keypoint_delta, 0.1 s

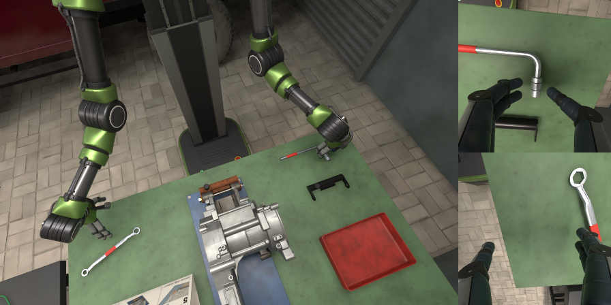R -521 848 151, 0 100 0, 33 0 -94, 126, tips 0 -75 146, 12 74 147, -12 74 147. L 372 852 412, 0 100 0, 95 0 32, 38, tips 0 28 145, 12 -27 147, -12 -27 147. Base. Camera 1682, -4 90 44, 100 5 0

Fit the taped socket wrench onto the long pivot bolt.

R500500500500500500500500500 L502520500501500501501500500t500500500i500500500m500500500 B500500500
